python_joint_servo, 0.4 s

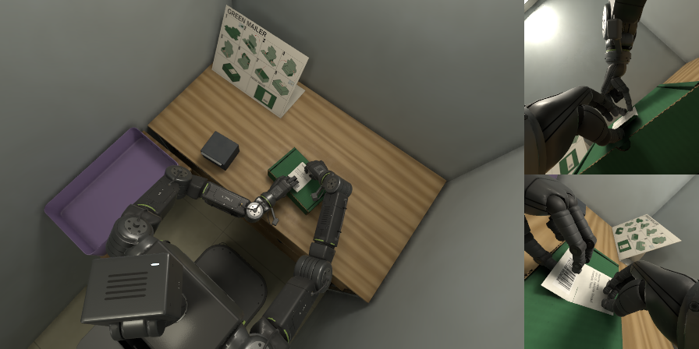R joints 54 5 -40 47 69 -61 -53, 640 1 107, 6 14 -99, 37 92 15, 6, tips 13 30 104, 20 49 105, 5 48 105, -8 34 56, -18 33 50. L joints 41 26 -82 98 -42 -65 96, 560 22 114, 72 -8 -69, -69 7 -72, 20, tips 13 -22 105, 20 -55 105, 5 -55 105, -8 -34 55, -18 -33 50. Torso joints 762. Base. Camera 228 -99 1223, 24 20 -95, 66 -75 1
right.servo_j([0.948, 0.093, -0.699, 0.817, 1.212, -1.057, -0.932])
right.gripper.move(0.006)
right.move_thumb(0.013, 0.030, 0.104)
right.move_index(0.020, 0.049, 0.105)
right.move_middle(0.005, 0.048, 0.105)
right.move_ring(-0.008, 0.034, 0.056)
right.move_little(-0.018, 0.033, 0.050)
left.servo_j([0.718, 0.462, -1.438, 1.716, -0.728, -1.142, 1.681])
left.gripper.move(0.020)
left.move_thumb(0.013, -0.022, 0.105)
left.move_index(0.020, -0.055, 0.105)
left.move_middle(0.005, -0.055, 0.105)
left.move_ring(-0.008, -0.034, 0.055)
left.move_little(-0.018, -0.033, 0.050)
torso.move(0.762)
base.move(0.000, 0.000, 0.000)

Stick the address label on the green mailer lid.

right.servo_j([0.945, 0.082, -0.696, 0.783, 1.220, -1.043, -0.962])
right.gripper.move(0.010)
right.move_thumb(0.011, 0.026, 0.106)
right.move_ring(-0.009, 0.034, 0.056)
right.move_little(-0.018, 0.033, 0.051)
left.servo_j([0.709, 0.475, -1.437, 1.757, -0.727, -1.163, 1.663])
left.gripper.move(0.021)
left.move_thumb(0.013, -0.023, 0.105)
left.move_ring(-0.008, -0.035, 0.054)
